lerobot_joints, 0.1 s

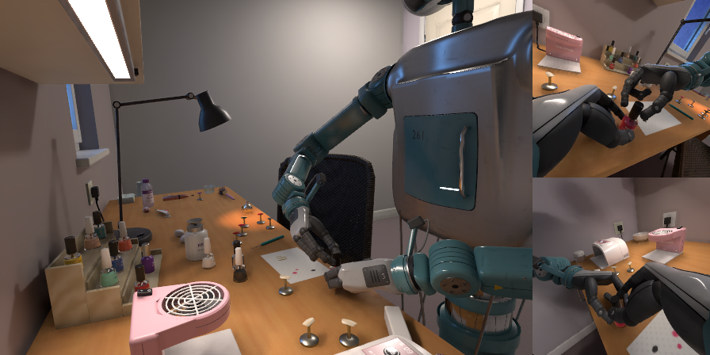R joints 53 40 -77 98 106 -32 0, 383 -4 59, -52 59 -62, 75 67 1, 13, tips 15 27 124, 15 66 125, 6 43 74. L joints 0 26 -35 110 41 -21 44, 377 6 21, 0 -88 -47, -100 0 0, 12, tips 15 -28 124, 15 -67 125, 7 -43 74. Torso joints 265. Camera 668 566 339, -25 -95 -17, -96 26 -5
{"right_j1.pos": 52.6, "right_j2.pos": 39.9, "right_j3.pos": -77.3, "right_j4.pos": 98.3, "right_j5.pos": 106.1, "right_j6.pos": -31.6, "right_j7.pos": -0.4, "right_grip.pos": 13, "right_thumb_x.pos": 14.8, "right_thumb_y.pos": 27.2, "right_thumb_z.pos": 124.0, "right_index_x.pos": 15.5, "right_index_y.pos": 66.4, "right_index_z.pos": 125.3, "right_middle_x.pos": 6.2, "right_middle_y.pos": 43.3, "right_middle_z.pos": 74.1, "left_j1.pos": -0.1, "left_j2.pos": 25.8, "left_j3.pos": -35.5, "left_j4.pos": 109.6, "left_j5.pos": 41.3, "left_j6.pos": -20.7, "left_j7.pos": 43.5, "left_grip.pos": 13, "left_thumb_x.pos": 15.2, "left_thumb_y.pos": -27.8, "left_thumb_z.pos": 124.1, "left_index_x.pos": 15.3, "left_index_y.pos": -66.9, "left_index_z.pos": 125.2, "left_middle_x.pos": 6.6, "left_middle_y.pos": -43.1, "left_middle_z.pos": 74.3, "t1.pos": 264.6}

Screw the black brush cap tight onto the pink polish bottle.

{"right_j1.pos": 52.6, "right_j2.pos": 39.8, "right_j3.pos": -77.3, "right_j4.pos": 98.3, "right_j5.pos": 106.1, "right_j6.pos": -31.6, "right_j7.pos": -0.4, "right_grip.pos": 13, "right_thumb_x.pos": 14.8, "right_thumb_y.pos": 27.5, "right_thumb_z.pos": 123.9, "right_index_x.pos": 15.2, "right_index_y.pos": 66.9, "right_index_z.pos": 126.0, "right_middle_x.pos": 5.7, "right_middle_y.pos": 43.8, "right_middle_z.pos": 73.7, "left_j1.pos": -0.1, "left_j2.pos": 25.7, "left_j3.pos": -35.5, "left_j4.pos": 109.6, "left_j5.pos": 41.2, "left_j6.pos": -20.8, "left_j7.pos": 43.5, "left_grip.pos": 9, "left_thumb_x.pos": 15.7, "left_thumb_y.pos": -33.3, "left_thumb_z.pos": 122.6, "left_index_x.pos": 16.3, "left_index_y.pos": -61.4, "left_index_z.pos": 123.7, "left_middle_x.pos": 6.6, "left_middle_y.pos": -43.2, "left_middle_z.pos": 73.4, "t1.pos": 264.6}
